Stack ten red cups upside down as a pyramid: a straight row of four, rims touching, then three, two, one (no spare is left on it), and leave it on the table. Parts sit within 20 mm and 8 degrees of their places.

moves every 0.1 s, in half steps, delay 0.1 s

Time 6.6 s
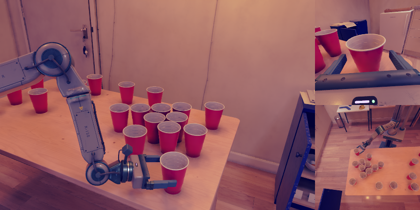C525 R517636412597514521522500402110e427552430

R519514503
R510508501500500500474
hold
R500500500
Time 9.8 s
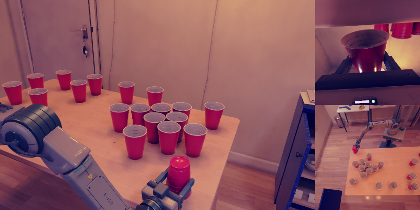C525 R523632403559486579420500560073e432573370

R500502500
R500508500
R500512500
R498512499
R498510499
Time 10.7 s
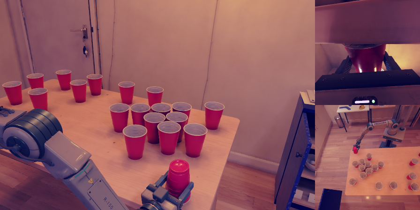C525 R522636403559486579420500560073e433577370

R500512500
R500512500
R500510500
R498510499
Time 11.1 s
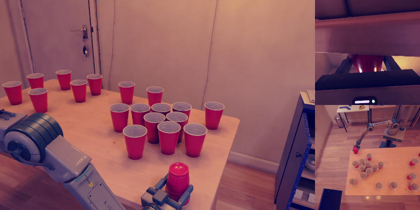C525 R522639403559486579420500560073e433579370

R500512500
R500512500
R500498500
hold
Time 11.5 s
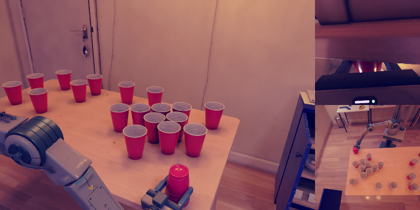C525 R522640403559486579420500560074e433582370

hold
hold
hold
hold
R500500500500500500512
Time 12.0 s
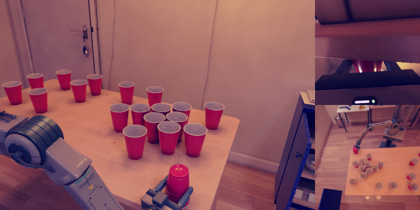C525 R522640403559486579420500560073e433581370

hold
hold
hold
R498496499
R494486492
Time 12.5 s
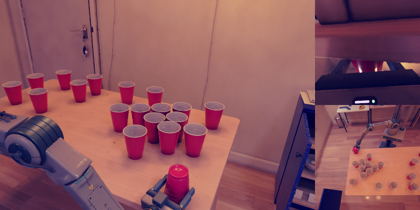C525 R522640402559486579420500560085e433581370

R485474484498502499500
R471462475494504492500
R461454475484506481500
R451454477467510464500
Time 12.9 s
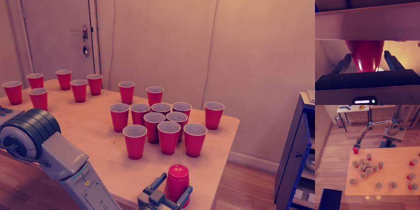C525 R519635400560486579421503561085e432574368

R445458487452514451503
R443464502444516442500
R445470516440516438509
R447476526435514437500
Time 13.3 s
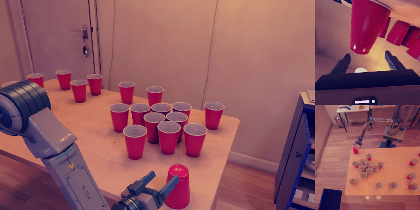C525 R508627397564490576435546560088e429556368

R450480531433514437507
R453482539434512439500
R455486543434510439507
R455486546431506439500
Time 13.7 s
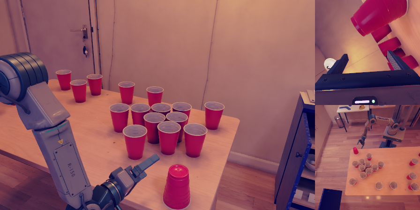C525 R497622403569496573471591531101e427543377

R456488549430506440500
R457488550432504442500
R458490549432502442500
R460492550429500442500
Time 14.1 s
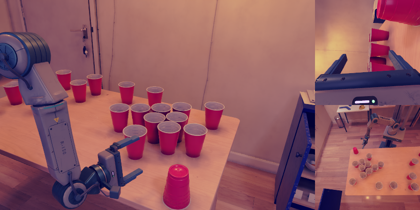C525 R488619413571502570514597483108e425535390

R459494552429498442500
R460494553429496442500
R460496553429496445500
R458496559429494445500
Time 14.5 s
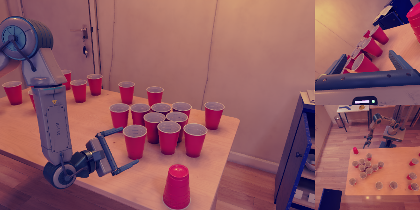C525 R480618423573508568550562440108e422529405

R454502566433492449500
R459512573450494460500
R467520572467496474500e483512575
R483524551e492522562
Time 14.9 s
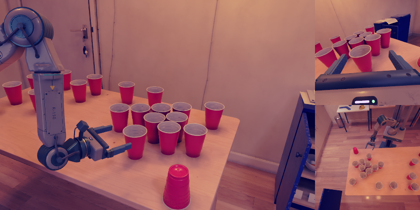C525 R471618437573513567566509426108e417527422

R497520529495500496500e499522541
R502512510500500500500e502516520
Re500506506
hold
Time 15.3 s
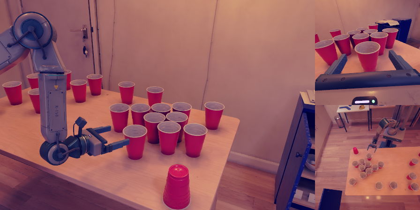C525 R469622444573514566567500426108e416530431

R500500500
R505504504
R518518516e506522518
R532536530e506544542
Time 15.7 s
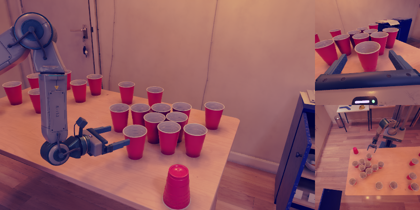C525 R469623445573514566567500426108e416531431

R543548542e505562562
R549552544e505566559
R547550543e504562548
R541546538e498558546
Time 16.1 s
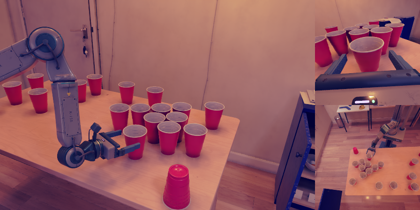C525 R479633453573514567568500426108e417542442

R532534527e497546534
R522522521500500500490e500528516
R512512510
R506506505500500500474
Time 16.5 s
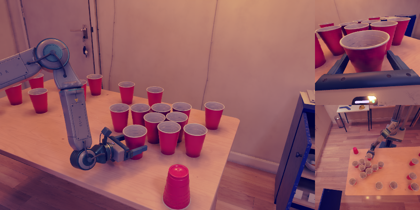C525 R485639459573514567568500426098e417552448

R503502503
hold
hold
R498498499
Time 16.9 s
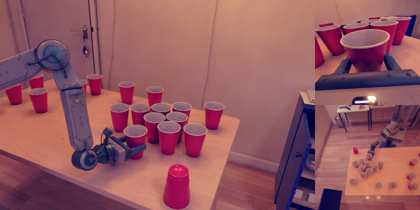C525 R486640459573514567568500426075e417552448

R498486496500500500497
R501470490505500504500
R504450477526502519500
R507442464547502535500
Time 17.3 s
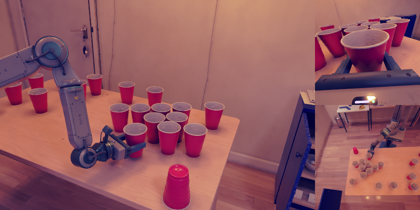C525 R485636458573513567567504426073e417550448

R512452458560500546500
R512468461567498554500
R514478462568498558500
R514480462568498558500
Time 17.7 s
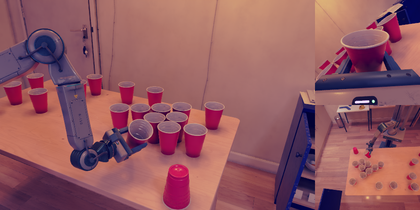C525 R488627450570508571555558440073e421542433

R514484459566496559500
R514486459564494560500
R514488459566494561500
R515490460565494563500
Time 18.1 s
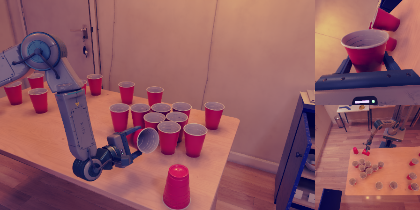C525 R491624441566501575522595479073e426540416

R515492458562492563500
R515492458562492563500
R514496456562492563500
R512498458560490565500
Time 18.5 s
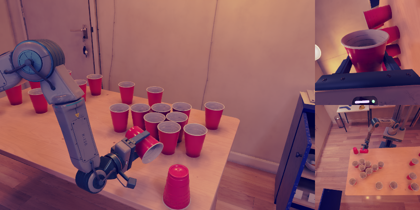C525 R494622433563495578476594525073e429542401

R512498458560490565500
R515500458559490566500
R515506458559488566500
R514512456558486565500
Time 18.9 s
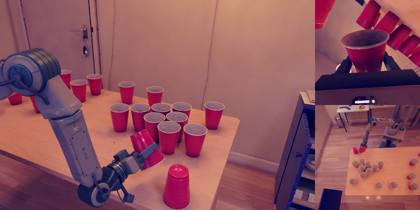C525 R497622424561490579437554556073e430545388

R514524456552488560500
R512538458544490550500
R508540472527494531500
R505536485512498513500
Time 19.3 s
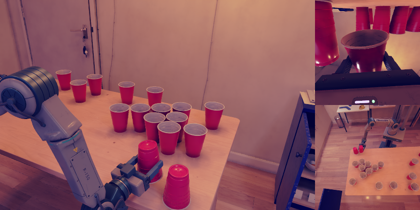C525 R499628415559486579420504560073e431554378

R501520496
hold
hold
hold
R501514498
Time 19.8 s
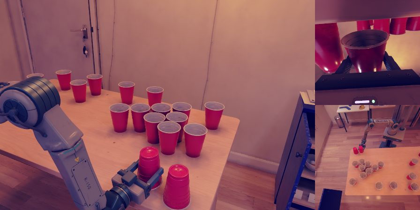C525 R500632414560485579420500560073e432559376

R503528497
R503536497499498502500
R503530497
R501522496
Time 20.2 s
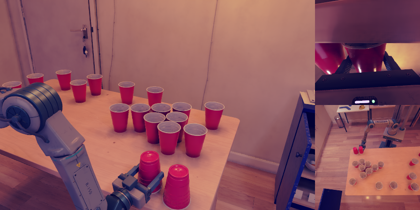C525 R500636413559486579420500560073e433563375

R501514496
R501510498
R501506498500502500512
hold
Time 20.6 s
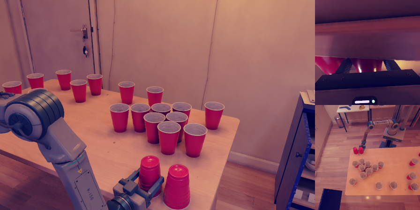C525 R500640413559486580420500559073e433567375

R500496500500500500500
R498484496
R494466492498500499500
R494444492492506494500
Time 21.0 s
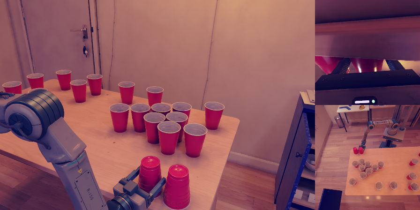C525 R500639412559486579420500560085e433566375

R493428499482510484500
R494422513465518467500
R495424527448524453503
R495438543436524445500
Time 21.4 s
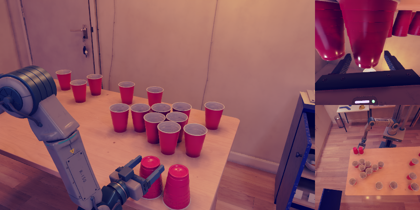C525 R499625412564489576426518565085e430550378

R490450552430522440500
R485466558427520441500
R481478563423520442503
R475490566422516444500
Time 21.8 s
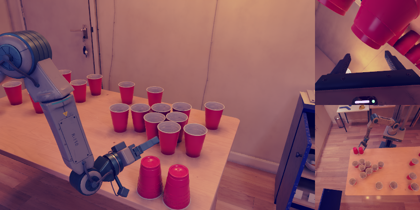C525 R497615422573497568455574551088e424534392

R473498566420512445500
R473508566420510445500
R470514566419508447500
R468522565418504448500
